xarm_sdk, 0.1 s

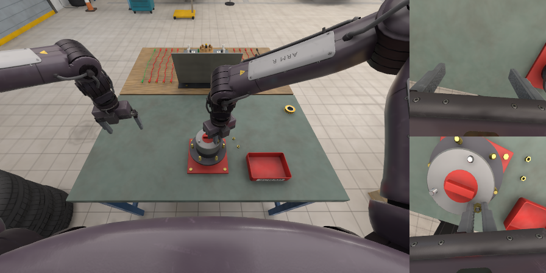R 459 -52 181, 0 -1 -100, 46 -89 1, 12. L 494 322 216, 0 0 -100, 18 -98 0, 110. Base. Head 0 55. Camera 129 2 684, 57 0 -82, 0 -100 0
right.set_servo_cartesian([459.0, -52.4, 181.1, 179.7, 0.4, 27.6])
right.set_gripper_position(93)
left.set_servo_cartesian([493.9, 321.8, 216.1, 179.9, 0.1, 10.5])
left.set_gripper_position(850)
base.move(0.0, 0.0, 0.0)
head.move(-0.1, 55.1)

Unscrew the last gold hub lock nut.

right.set_servo_cartesian([459.2, -52.4, 181.3, 180.1, 0.1, 55.2])
right.set_gripper_position(0)
base.move(0.0, -0.2, 0.0)
head.move(0.1, 55.1)
